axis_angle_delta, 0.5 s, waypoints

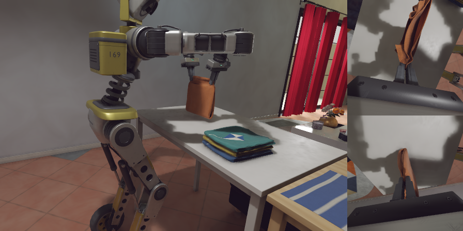R 475 -87 988, 4 29 -96, -100 5 -3, 6. L 470 77 986, 5 -28 -96, -99 -10 -2, 6. Base. Camera -388 -944 1130, 56 78 -28, 82 -57 6

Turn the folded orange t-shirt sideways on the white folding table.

right position: -0.4 4.0 2.7; rotation: 0.06 -0.26 0.96 31.2; gripper: 0.5
left position: -7.3 2.3 2.7; rotation: 0.08 -0.36 0.93 22.5; gripper: 0.4
base: 0.0 0.0 0.0
